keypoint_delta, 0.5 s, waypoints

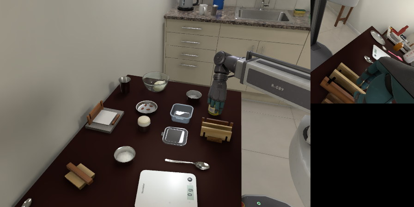R 296 638 840, 1 100 3, -28 3 -96, 14, tips 15 33 122, 23 62 122, 6 61 123, -8 31 78, -18 32 70. Base. Camera 768, 0 58 81, 100 0 0

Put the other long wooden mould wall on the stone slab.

R500501502501500504498500496t500501500i500500500m500500500r500500499l500500501 B494507500
